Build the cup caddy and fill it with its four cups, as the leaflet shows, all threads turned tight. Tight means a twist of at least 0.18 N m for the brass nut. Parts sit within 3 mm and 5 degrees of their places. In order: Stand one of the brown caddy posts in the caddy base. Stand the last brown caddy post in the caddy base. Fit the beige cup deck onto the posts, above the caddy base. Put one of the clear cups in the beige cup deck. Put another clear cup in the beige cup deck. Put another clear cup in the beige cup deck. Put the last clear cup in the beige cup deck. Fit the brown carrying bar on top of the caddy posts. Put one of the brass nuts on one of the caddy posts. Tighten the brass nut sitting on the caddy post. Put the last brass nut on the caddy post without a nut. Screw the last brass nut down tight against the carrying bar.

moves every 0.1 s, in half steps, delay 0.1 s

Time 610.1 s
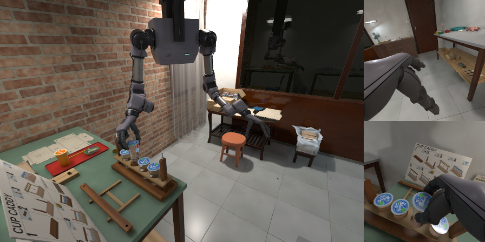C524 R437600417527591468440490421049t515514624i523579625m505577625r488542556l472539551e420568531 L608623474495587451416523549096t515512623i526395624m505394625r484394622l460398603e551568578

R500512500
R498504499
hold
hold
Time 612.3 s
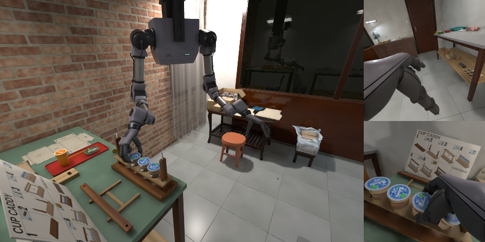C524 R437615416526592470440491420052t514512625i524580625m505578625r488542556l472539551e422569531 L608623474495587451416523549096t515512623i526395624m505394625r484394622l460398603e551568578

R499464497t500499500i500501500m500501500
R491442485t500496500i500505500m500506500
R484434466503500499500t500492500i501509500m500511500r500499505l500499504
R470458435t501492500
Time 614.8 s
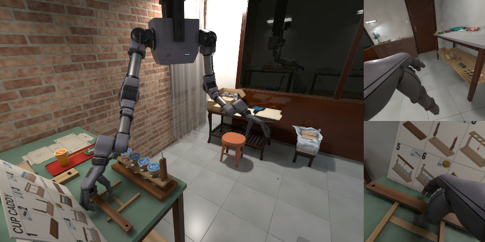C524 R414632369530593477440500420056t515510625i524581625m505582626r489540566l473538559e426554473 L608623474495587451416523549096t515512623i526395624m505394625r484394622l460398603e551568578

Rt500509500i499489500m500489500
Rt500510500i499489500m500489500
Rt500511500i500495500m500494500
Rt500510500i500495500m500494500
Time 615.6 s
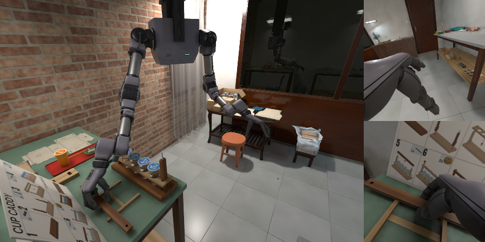C524 R414635369530593477440500420023t515526625i522564626m505564626r489540566l473538559e427552470 L608623474495587451416523549096t515512623i526395624m505394625r484394622l460398603e551568578

Rt503527490i499488496m500488495r500500497l500500498
Ri499487496m500487494r500500497l500500498
Rl500500498
Rr500500497l500500498
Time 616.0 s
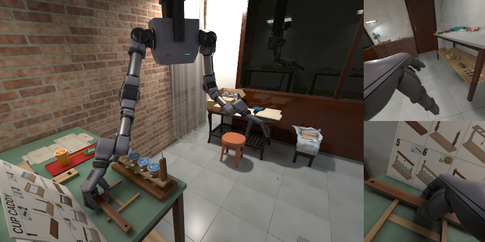C524 R414635369530593477440500420020t515528624i522564625m505563625r489540562l473538556e427552470 L608623474495587451416523549096t515512623i526395624m505394625r484394622l460398603e551568578

Rl500501498
R500500500r500501497l500501498
hold
Rr500501498l500501498
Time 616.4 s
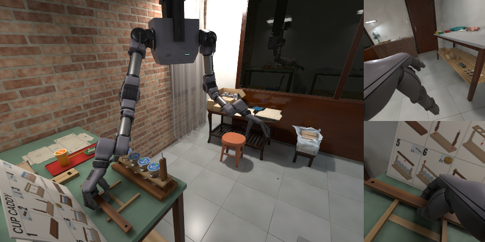C524 R414635369530593477440500420020t515528624i522564625m505563625r488541558l473539553e427552470 L608623474495587451416523549096t515512623i526395624m505394625r484394622l460398603e551568578

hold
hold
R500486500r500501499l500501499
R502468501
R503442509
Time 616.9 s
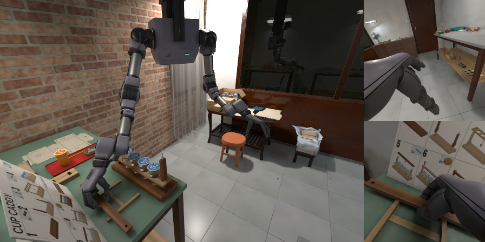C524 R415632369530593477440500420020t515528624i522564625m505563625r488542556l472540551e425554473 L608623474495587451416523549096t515512623i526395624m505394625r484394622l460398603e551568578

R511420519
R523410534
R532414547
R540420560
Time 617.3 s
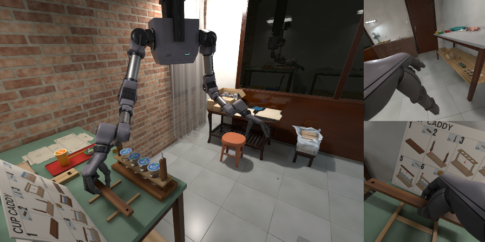C524 R418617374530593477440500420020t515528624i522564625m505563625r488542556l472540551e419559484 L608623474495587451416523549096t515512623i526395624m505394625r484394622l460398603e551568578

R546424568
R550428573
R550432573
R550434573
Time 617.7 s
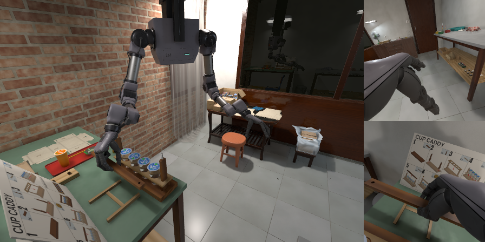C524 R427601388529593477440499420020t515528624i522564625m505563625r488542556l472540551e414564499 L608623474495587451416523549096t515512623i526395624m505394625r484394622l460398603e551568578

R551434572
R550436571
R549440568
R541454558
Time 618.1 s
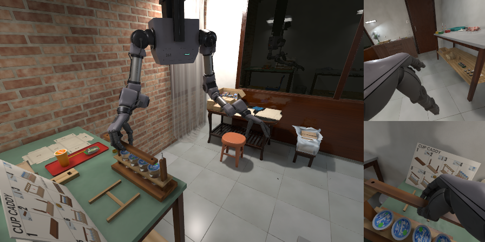C524 R439586405530593477440499420020t515528624i522564625m505563625r488542556l472540551e421568512 L608623474495587451416523549096t515512623i526395624m505394625r484394622l460398603e551568578

R534470546
R522492529500500500500
R510508514
R501514503
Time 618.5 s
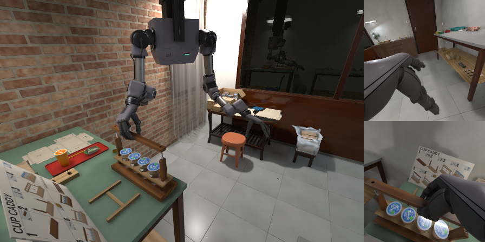C524 R444583411530593477440499420020t515528624i522564625m505563625r488542556l472540551e427569516 L608623474495587451416523549096t515512623i526395624m505394625r484394622l460398603e551568578

R500508500
R501506498
hold
R500504500
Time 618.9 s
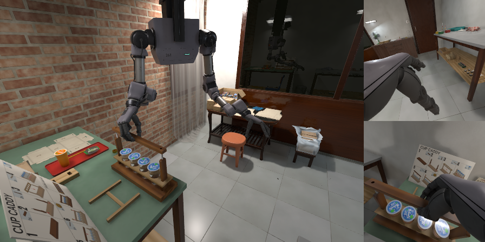C524 R444585412530593477440499420020t515528624i522564625m505563625r488542556l472540551e428570518 L608623474495587451416523549096t515512623i526395624m505394625r484394622l460398603e551568578

hold
R500502500
hold
hold
hold
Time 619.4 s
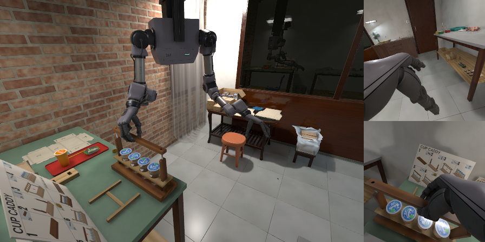C524 R444586412530593477440499420020t515528624i522564625m505563625r488542556l472540551e428570518 L608623474495587451416523549096t515512623i526395624m505394625r484394622l460398603e551568578

R500502500
R501504498496498499500
R501506498494496501500
R498506499
R498506499
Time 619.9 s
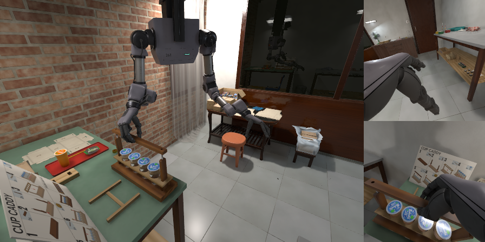C524 R444586411530592475441497419020t515528624i522564625m505563625r488542556l472540551e427570519 L608623474495587451416523549096t515512623i526395624m505394625r484394622l460398603e551568578

R500508500
R500510500
R499512502
R500512500
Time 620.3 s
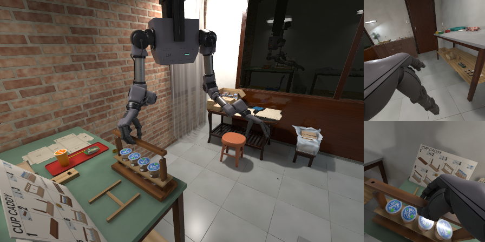C524 R444589411530592475441497419020t515528624i522564625m505563625r488542556l472540551e427570520 L608623474495587451416523549096t515512623i526395624m505394625r484394622l460398603e551568578

R500512500
R500512500
R500510500
R500510500
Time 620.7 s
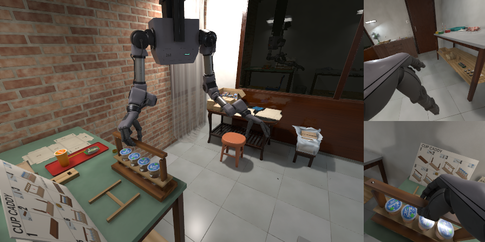C524 R444591411530592475441497419020t515528624i522564625m505563625r488542556l472540551e427570521 L608623474495587451416523549096t515512623i526395624m505394625r484394622l460398603e551568578

R500512500
R500512500
R500512500
R500510500
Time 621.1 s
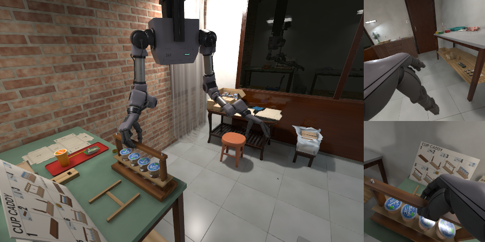C524 R444593411530592475441497419020t515528624i522564625m505563625r488542556l472540551e427570521 L608623474495587451416523549096t515512623i526395624m505394625r484394622l460398603e551568578

Rt502525491i499486495r500501500
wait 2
Rt501513496i499493498m500493497
R500500500t500501500i500500501m500500501r500499500
R500498500t500499500i500501500m500501500
R500496500i500501500
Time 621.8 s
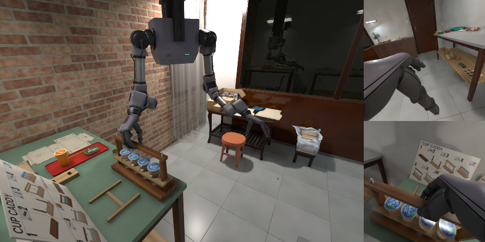C524 R444594411530592475441497419023t515527624i522565626m505564626r488543556l472540551e427570521 L608623474495587451416523549096t515512623i526395624m505394625r484394622l460398603e551568578

R500488500i500501499m500501499
R500478500t500500499i500501500
R500466500t500496500i500505500m500505500
R500462500t500492500i501508500m500508500r500499505l500499504
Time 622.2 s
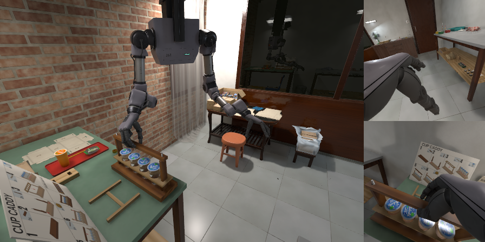C524 R444592411530592475441497419025t515526624i522566625m505566625r488542556l472540551e427570521 L608623474495587451416523549096t515512623i526395624m505394625r484394622l460398603e551568578

R500468500t500490500i501510500m500511500l501497505
R500480500t500491500i501510500m500510500r500499505l501498506
Rr500499505l500499505
Rr500499505
